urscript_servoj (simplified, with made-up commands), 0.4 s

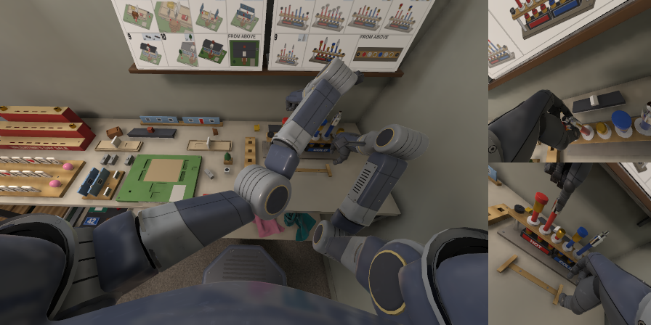R joints 22 25 3 113 14 -104 -17, 463 -316 132, 0 1 -100, 100 0 0, 19, tips 16 23 124, 15 70 125, 6 43 74, -10 40 66, -22 39 60. L joints -54 78 29 34 -58 -82 57, 591 -190 204, 3 -10 -99, -94 -34 0, 10, tips 17 -29 124, 15 -62 125, 7 -45 63, -10 -43 56, -22 -42 51. Torso joints 562. Base. Camera 103 0 612, 56 2 -83, 3 -100 0
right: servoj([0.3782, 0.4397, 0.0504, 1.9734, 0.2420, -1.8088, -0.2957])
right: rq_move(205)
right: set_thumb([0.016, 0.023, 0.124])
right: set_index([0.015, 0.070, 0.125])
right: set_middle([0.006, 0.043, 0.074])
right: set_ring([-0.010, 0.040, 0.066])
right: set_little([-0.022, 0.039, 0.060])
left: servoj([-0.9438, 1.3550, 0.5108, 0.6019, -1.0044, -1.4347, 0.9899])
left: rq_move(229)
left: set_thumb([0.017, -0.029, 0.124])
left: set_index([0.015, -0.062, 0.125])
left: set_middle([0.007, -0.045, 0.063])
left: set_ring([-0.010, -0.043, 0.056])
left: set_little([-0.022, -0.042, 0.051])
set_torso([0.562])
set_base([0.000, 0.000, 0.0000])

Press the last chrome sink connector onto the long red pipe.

right: servoj([0.3772, 0.4437, 0.0494, 1.9664, 0.2405, -1.8074, -0.2949])
right: set_thumb([0.016, 0.022, 0.124])
right: set_middle([0.006, 0.044, 0.074])
right: set_little([-0.021, 0.039, 0.060])
left: servoj([-0.9366, 1.3376, 0.5124, 0.5850, -1.0007, -1.4166, 1.0030])
left: rq_move(255)
left: set_thumb([0.019, -0.060, 0.111])
left: set_index([0.022, -0.031, 0.111])
left: set_little([-0.021, -0.041, 0.051])
set_base([0.000, 0.000, 0.0004])
